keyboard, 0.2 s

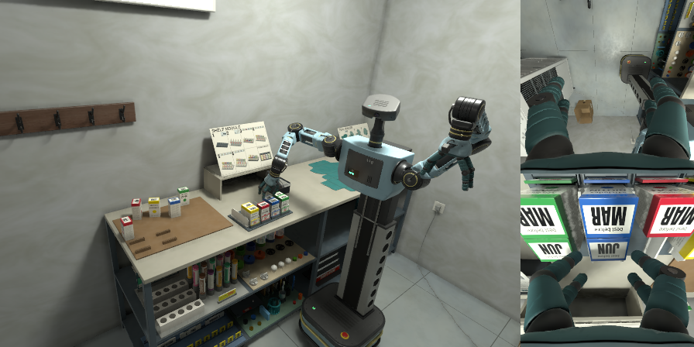R 91 836 1623, -22 95 22, -75 -2 -66, 65, tips 18 -41 131, 19 40 131, -19 39 131, -19 -39 131. L 621 389 930, 0 100 0, -62 0 79, 112, tips 19 66 131, 19 -66 131, -19 -66 131, -19 66 131. Base. Camera 969, 3 40 91, 100 -6 0

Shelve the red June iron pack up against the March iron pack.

R> r1 x3
